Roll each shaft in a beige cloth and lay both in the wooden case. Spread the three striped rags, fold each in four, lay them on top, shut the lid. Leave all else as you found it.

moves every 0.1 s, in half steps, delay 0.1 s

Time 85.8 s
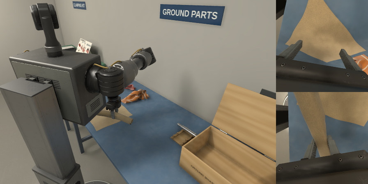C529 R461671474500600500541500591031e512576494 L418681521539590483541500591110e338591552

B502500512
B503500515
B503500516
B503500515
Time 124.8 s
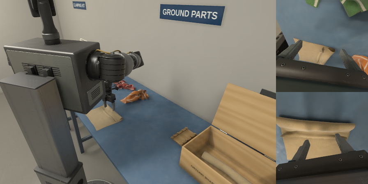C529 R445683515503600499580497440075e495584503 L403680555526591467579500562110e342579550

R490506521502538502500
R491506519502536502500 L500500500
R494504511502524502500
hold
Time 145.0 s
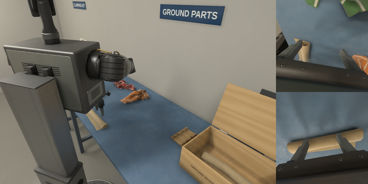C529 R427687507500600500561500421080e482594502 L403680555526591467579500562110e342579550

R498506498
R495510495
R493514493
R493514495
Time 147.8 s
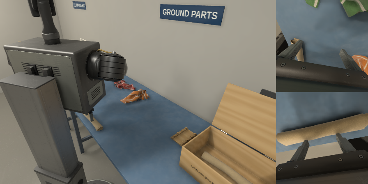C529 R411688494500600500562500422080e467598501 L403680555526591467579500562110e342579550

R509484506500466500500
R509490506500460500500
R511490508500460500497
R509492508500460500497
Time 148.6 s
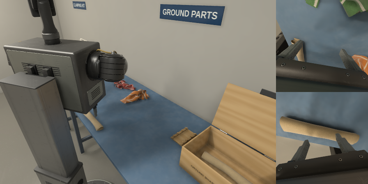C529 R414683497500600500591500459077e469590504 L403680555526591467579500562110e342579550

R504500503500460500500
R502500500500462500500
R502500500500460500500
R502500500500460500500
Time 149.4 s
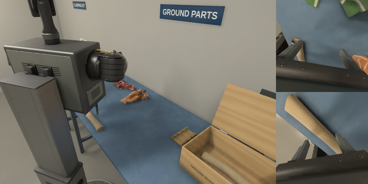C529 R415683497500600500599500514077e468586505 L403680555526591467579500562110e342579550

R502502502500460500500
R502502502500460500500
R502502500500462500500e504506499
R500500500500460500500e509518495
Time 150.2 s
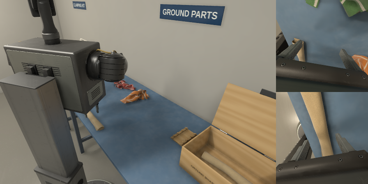C529 R416684498500600500580500561077e469588505 L403680555526591467579500562110e342579550

hold
R500500500
hold
hold
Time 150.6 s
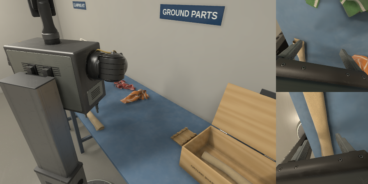C529 R415684498500600500579500561077e469587505 L403680555526591467579500562110e342579550

hold
hold
hold
hold
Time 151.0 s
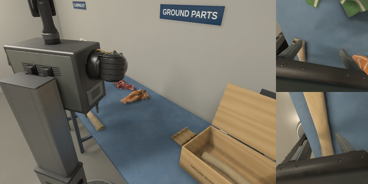C529 R415684498500600500579500561077e469587505 L403680555526591467579500562110e342579550

R504512503500500500497
R507522505
R507530505
R505532505500500500497e506534489
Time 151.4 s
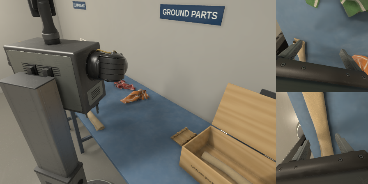C529 R416686498500600500579500561074e469589504 L403680555526591467579500562110e342579550

R502534502e506536487
R500534500e504538487
R500532500e502532488
R500530500
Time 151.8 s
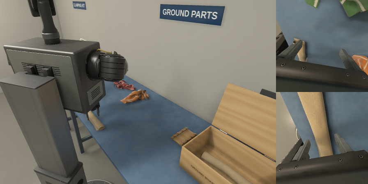C529 R416693499500600500579500561071e470595502 L403680555526591467579500562110e342579550

R502518500
hold
hold
hold
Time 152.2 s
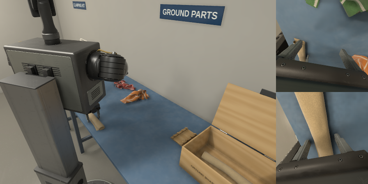C529 R417697499500600500579500561071e470599501 L403680555526591467579500562110e342579550

R500500500500500500485
hold
hold
hold
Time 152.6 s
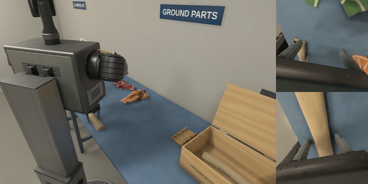C529 R417697499500600500579500561067e470599501 L403680555526591467579500562110e342579550

R500498500500500500486
hold
hold
hold
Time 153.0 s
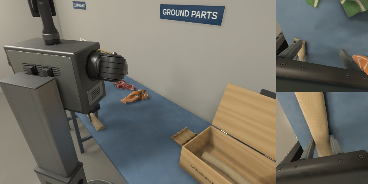C529 R417697499500600500579500561042e470599501 L403680555526591467579500562110e342579550

R500500498500500500486
hold
hold
hold
R498500500500500500490
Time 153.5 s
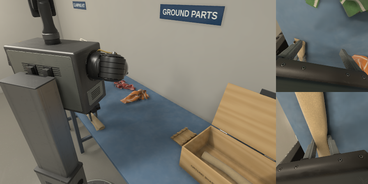C529 R417697499500600500579500561031e470599501 L403680555526591467579500562110e342579550

R498500500500500500490
R498500498500500500490
hold
hold
R500500500
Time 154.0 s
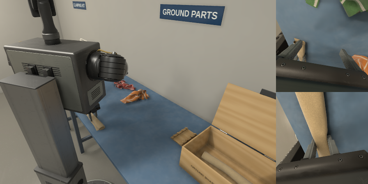C529 R416697499501600500579499561031e469599501 L403680555526591467579500562110e342579550

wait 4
R502486500
R504472503
R505456505
R506450503
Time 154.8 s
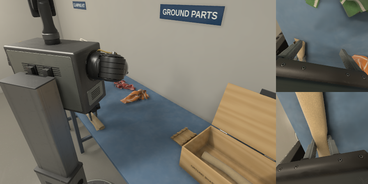C529 R417695499500600500579500561031e470597501 L403680555526591467579500562110e342579550

R513446504
R521448506
R535450510
R545454512
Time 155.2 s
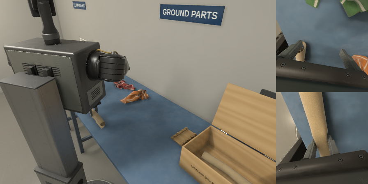C529 R419685500500600500579500561031e474591504 L403680555526591467579500562110e342579550

R562450519e561454509
R575444522e569432510
R588440522e578418508
R592442518e584428499
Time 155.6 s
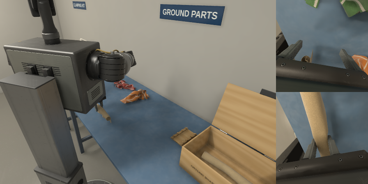C529 R431676504500600500579500561031e485582506 L403680555526591467579500562110e342579550

R599446512e596446487
R603452504e602452477
R607460491e603456470
R607466482e600458463
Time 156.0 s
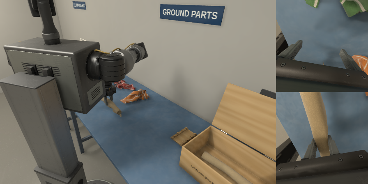C529 R450666506500600500579500561031e504570504 L403680555526591467579500562110e342579550

R608472475 Le506494503
R607474472
R605474470
R607476468
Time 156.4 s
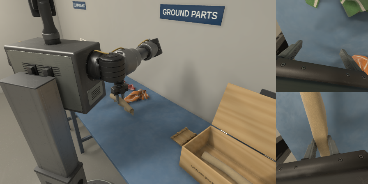C529 R471661502500600500579500561031e524563495 L403679555526591467579500561110e343578550

R607474470
R607474470
R607474470
R604474466
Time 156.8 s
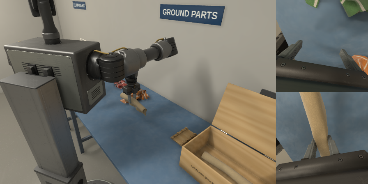C529 R492657496500600500579500561031e543559479 L403680555526591467579500562110e343578550

R603476459e571474399
R602476453e564476394
R597476448e559480389
R587476444e548486391
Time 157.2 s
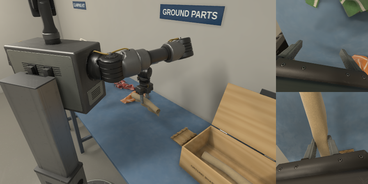C529 R513653489500600500579500561031e558555459 L404680555526591467579500562110e343578550

R556484461
hold
hold
hold
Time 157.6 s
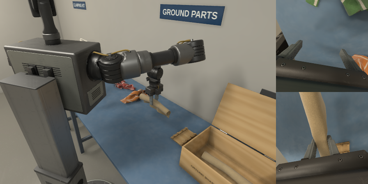C529 R526650481500600500579500561031e564554444 L404679555526591467579500562110e343578550

hold
hold
hold
R503494496
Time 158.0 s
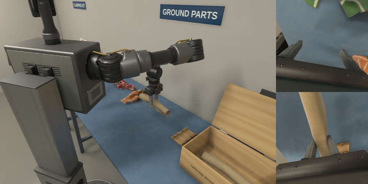C529 R525650482500600500579500561031e564554445 L403680556526591467579500562110e343578550

hold
hold
hold
hold
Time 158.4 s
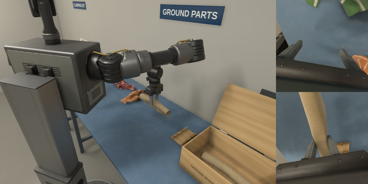C529 R526650481500600500579500561031e564554444 L404680555526591467579500562110e343578550

R498496500
R510494492
R540486469
R573480446
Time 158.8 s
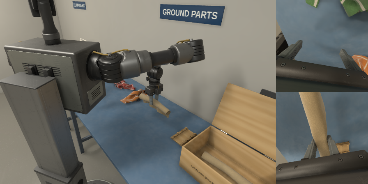C529 R526650481500600500579500561031e564554444 L404680555526591467579500562110e343578550

R589478433
R592476431
R591476433
R587476434
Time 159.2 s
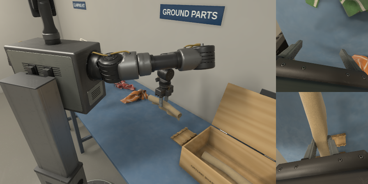C529 R542647470500600500579500561031e569555421 L404679555526591467579500562110e343578550

R583480432
R571482433
R548488450
R526492468
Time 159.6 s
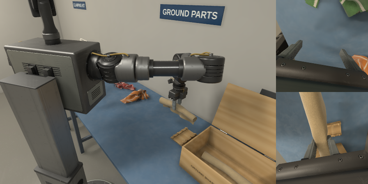C529 R559644456500600500579500561031e568559399 L403680555526591467579500562110e343578550

R513494482
R511492486
R511492486
R511494482
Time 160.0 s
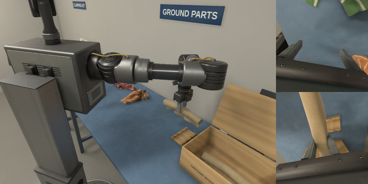C529 R563643451500600500579500561031e567561393 L404680555526591467579500562110e343578550

R512494480
R509496481
R511496482
R517494471e493504470
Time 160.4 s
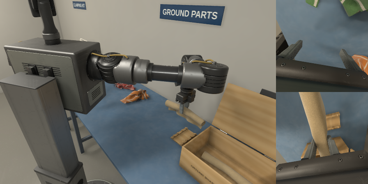C529 R566643447500600500579500561031e566562389 L404679555526591467579500562110e343578550

R535492443e483496446 Le502498502
R548492415500500500500e475488424
R560492393e468474417 Le498500500
R567488386e464462416
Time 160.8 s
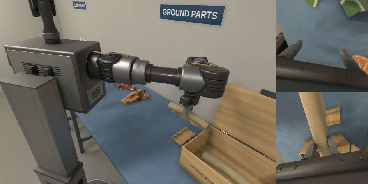C529 R571644439499600500579500561031e564562381 L403680555526591467579500562110e343578550

R558492403e468456439
R557490409e472450452
R555492408e475444467
R555490408e478452474
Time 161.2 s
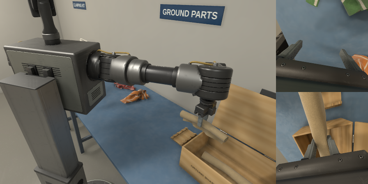C529 R584643417500600500579500561031e557554367 L404680555526591467579500561110e343578550

R556494402
R556492402
R549498405
R541502418
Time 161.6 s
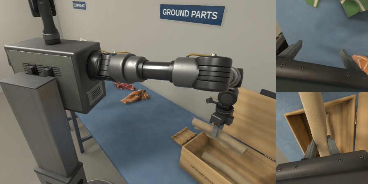C529 R595642399500600500579500561031e553546363 L404679555526591467579500562110e343578550

R529508430
R516518444
R504530454
R496536465
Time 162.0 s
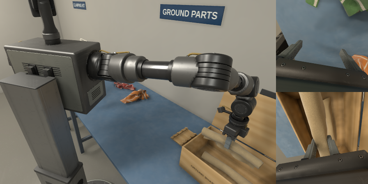C529 R602645384500600501579500561031e552545361 L404680555526591467579500562110e343578550

R490534474e503500505
R491524480e505498507
R494510489e505498507
Re502498502
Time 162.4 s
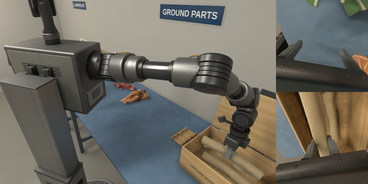C529 R601653378500600500579500561031e553546362 L404679555526591467579500562110e343578550

hold
hold
hold
hold
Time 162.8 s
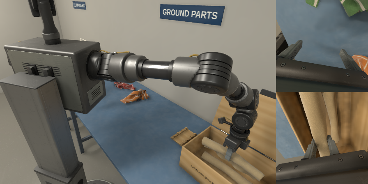C529 R601653378500600500579500561031e553546362 L404680555526591467579500562110e343578550

R496494501
R495492503
hold
hold
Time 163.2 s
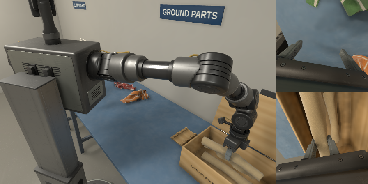C529 R601653378500600500579500561031e553546362 L404680555526591467579500562110e343578550

hold
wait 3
R496506499e505500507
R492522497e510502514
R489542494e513512517
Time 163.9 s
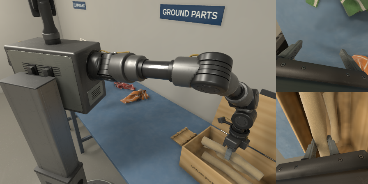C529 R601654378500600500579500561031e553546362 L404679555526591467579500562110e343578550

R489556494
R489566494
R487570492
R487568494
